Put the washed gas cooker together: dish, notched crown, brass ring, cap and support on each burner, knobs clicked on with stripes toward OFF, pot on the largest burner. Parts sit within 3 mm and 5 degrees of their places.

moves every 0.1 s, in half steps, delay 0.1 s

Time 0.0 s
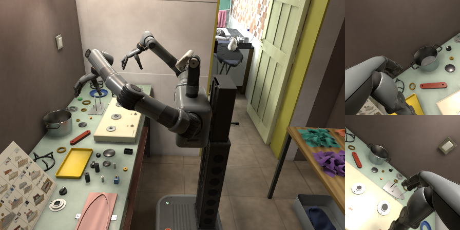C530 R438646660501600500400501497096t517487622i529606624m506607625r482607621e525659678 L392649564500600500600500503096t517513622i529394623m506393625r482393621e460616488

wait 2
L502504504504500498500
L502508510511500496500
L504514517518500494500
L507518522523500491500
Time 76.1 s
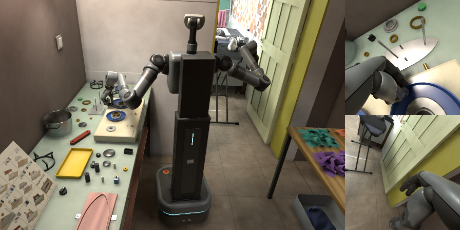C530 R664666746500600500563500577066t517506624i527588625m506588625r487540566e655658645 L396715663538591514590460515000t517461623i524445624m506447624r486457556e447666581

Lt500508500i501491500m500491500r500502504
Lt500508501i501489501r500503506
Li501488501m500493501r500502507
Li501489502m500495502r500501506
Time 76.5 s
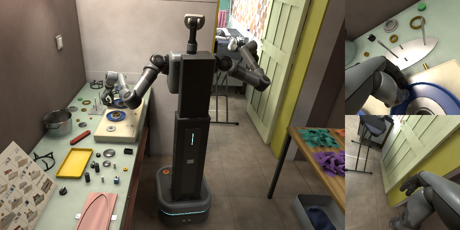C530 R664666746500600500563500577066t517506624i527588625m506588625r487540566e655658645 L396715663538591514590460515009t517466623i525440623m506442623r487459559e447666581

L498496499m500496501r500500505
L498482499i501491501m500496501
L498466499i501494501m500499500
L496452499i500502500m500501500
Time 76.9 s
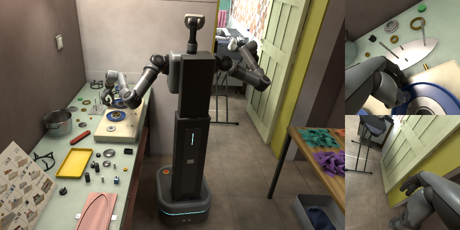C530 R664666746500600500563500577066t517506624i527588625m506588625r487540566e655658645 L396713663538591514590460515019t517469623i526430625m506436625r487460566e447666580

L497452500500498500500i499508500
L497464500
L499480502500500500500i499506500
L499492502
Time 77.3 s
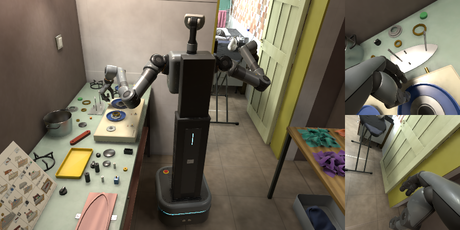C530 R664666746500600500563500577066t517506624i527588625m506588625r487540566e655658645 L395704663538591515590460516017t517469623i525435625m506437625r487460566e445665581

hold
hold
hold
Lt500504501i501494501m500503498
Lt500517503i502480503m500514486
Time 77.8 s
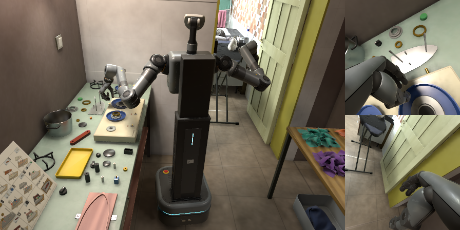C530 R664666746500600500563500577066t517506624i527588625m506588625r487540566e655658645 L395703663538592515590460516016t517469624i525438625m506437624r487460566e445665581

Lt499532501i503466501m500518469
Lt500538498i503465498m500514459
Lt500529496i502476496
Lm500501484
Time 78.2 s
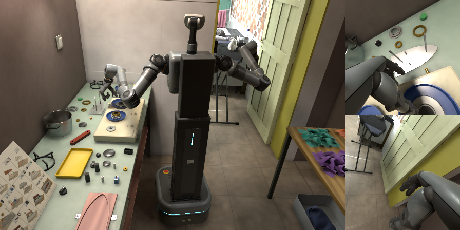C530 R664666746500600500563500577066t517506624i527588625m506588625r487540566e655658645 L395703663538591515590460516057t516503625i528402626m506456588r487460566e445665581

Lm500501494
Lm500500495
L498498499t501494502i500503501m500500496
L494486500500498500500t500488502i499508501
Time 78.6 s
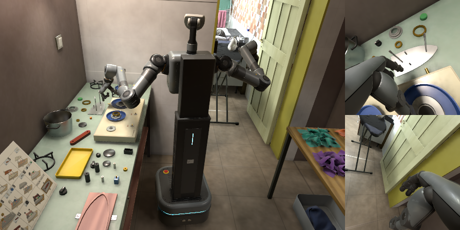C530 R664666746500600500563500577066t517506624i527588625m506588625r487540566e655658645 L395703663538591515590460516071t516513622i529395624m506456577r487460566e445665581

L489470501499496502500t500485502i499511501
L483452501500494503500i499512500e479488506
L477442502499492504500i499511494
L456436502496486505500i499511490
